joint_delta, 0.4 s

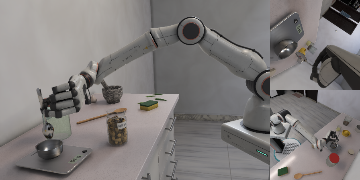R joints 29 47 69 62 83 129, 881 -167 194, 98 12 -12, -14 97 -19, 0, tips 25 56 154, 27 73 155, 9 64 89, -15 61 79, -31 59 73. Torso joints 526. Camera 882 684 430, -36 -90 -23, -92 39 -6

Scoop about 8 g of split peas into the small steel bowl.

R478459495412461505500t504514493i502488493m500500500r501500500l501500500
